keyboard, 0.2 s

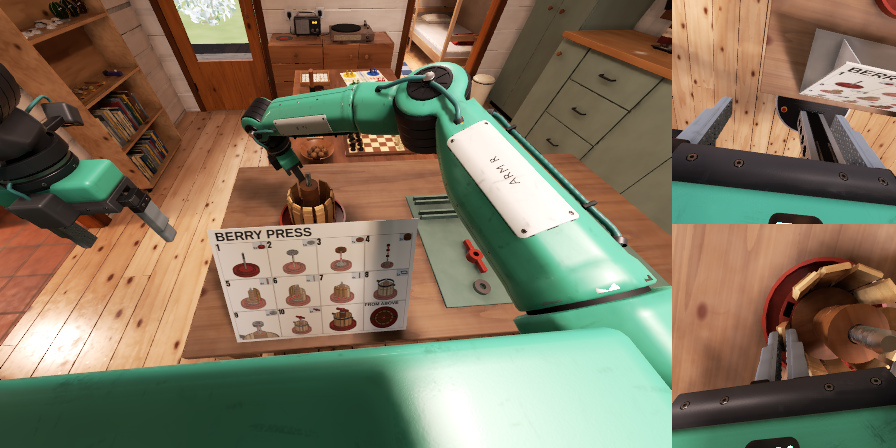R -108 458 541, 31 94 14, 45 -1 -89, 7. L -318 281 195, 1 100 0, 100 -1 9, 110. Base. Camera 617, 0 79 61, 100 0 0

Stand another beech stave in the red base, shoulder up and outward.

R> f7 x7
